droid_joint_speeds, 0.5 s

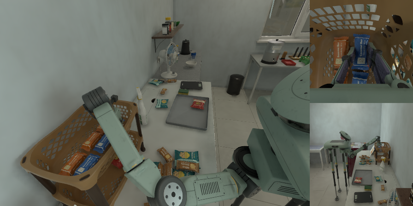R joints -39 108 57 67 68 101 48, 804 -62 1170, 17 -46 -87, -98 -4 -18, 32. Torso joints 619. Base. Camera 455 378 1627, 26 -79 -56, -96 -26 -7

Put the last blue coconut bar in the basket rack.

[0.00, 0.00, 0.00, 0.00, 0.00, 0.00, 0.00, 0.61, 0.000, 0.000, 0.000, 0.000]
